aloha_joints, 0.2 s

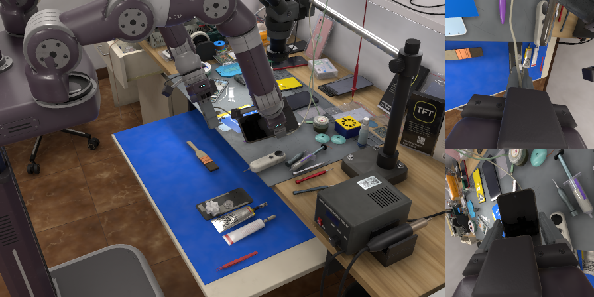R joints 13 75 -2 87 -83 -35 88, 593 -179 102, 46 48 -75, -6 -82 -56, 78. L joints -25 42 55 62 95 27 -70, 439 -101 97, 12 -55 -82, -13 -83 54, 9. Torso joints 802. Camera -45 -1130 854, 36 72 -60, 89 -46 -3
[-0.442, 0.740, 0.968, 1.078, 1.658, 0.467, -1.223, 0.10, 0.220, 1.312, -0.030, 1.518, -1.442, -0.609, 1.534, 0.83, 0.802]

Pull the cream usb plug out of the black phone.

[-0.428, 0.673, 0.981, 1.128, 1.596, 0.326, -1.249, 0.00, 0.152, 1.287, -0.014, 1.523, -1.338, -0.452, 1.442, 0.73, 0.802]
